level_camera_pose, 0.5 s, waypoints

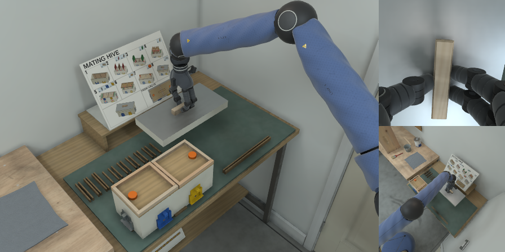R -37 996 1257, 2 100 0, 68 -2 -73, 16, tips 0 -20 176, 15 18 178, -15 18 178. Base. Camera 1189, -1 66 75, 100 1 0
R491749564502600500568498427016t500500500i500500500m500500500 B500500500

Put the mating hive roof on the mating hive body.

R486734538503600499568497427001t500521491i500484494m500482493
